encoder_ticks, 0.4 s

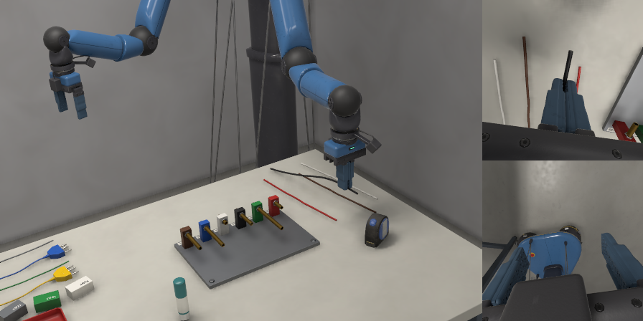R joints -1 25 87 0 -112 1, 577 -208 1046, 0 0 -100, 0 -100 0, 94. L joints 58 20 77 0 -97 -164, 338 623 949, 0 0 -100, 96 -27 0, 4. Torso joints 831. Base. Camera 1484 1404 1731, -63 -63 -45, -68 73 -8
2038,2337,3038,2048,769,2058,94,2704,2280,2926,2049,939,188,4,831,0,0,2048

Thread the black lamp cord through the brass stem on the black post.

2037,2338,3037,2048,769,2058,94,2628,2194,3111,2050,836,254,0,831,0,0,2048
